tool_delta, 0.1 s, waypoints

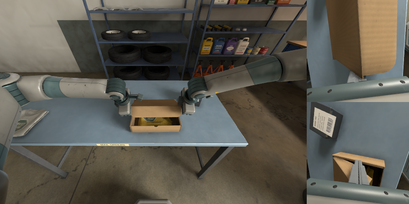R 155 495 461, -8 92 37, -6 37 -93, 0. L -128 496 456, 7 92 38, 9 37 -92, 0. Base. Head 0 42. Camera 584, 0 67 74, 100 0 0

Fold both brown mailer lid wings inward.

R516496483500500500504 L497500500500499500500 B500500500 E502501
